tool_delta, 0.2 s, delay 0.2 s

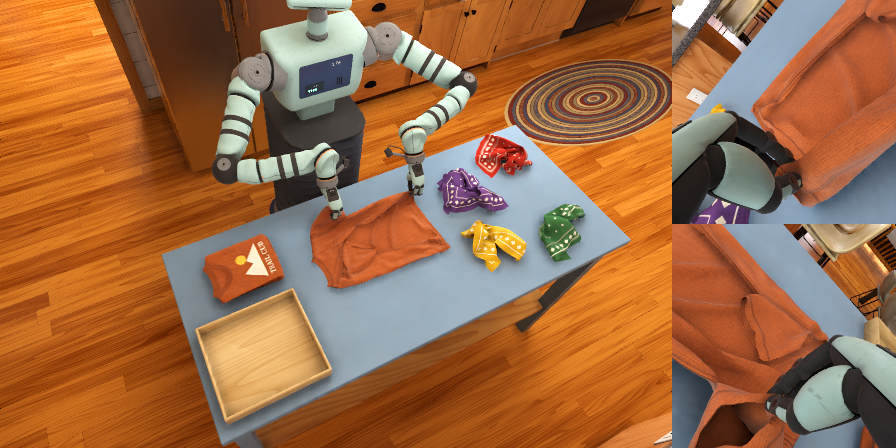R 28 1174 850, -5 99 13, 33 14 -93, 0, tips 14 39 102, 17 47 105, 3 42 103. L 289 1179 953, -5 99 12, -42 -13 90, 0, tips 14 -38 101, 18 -49 105, 3 -45 103. Base. Camera 2098, 2 82 57, 100 -3 0

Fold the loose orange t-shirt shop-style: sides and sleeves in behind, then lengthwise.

R501513491504500495500t501519490i500482492m500496498 L501491493495500500500t503482490i498517492m500503498 B500500500
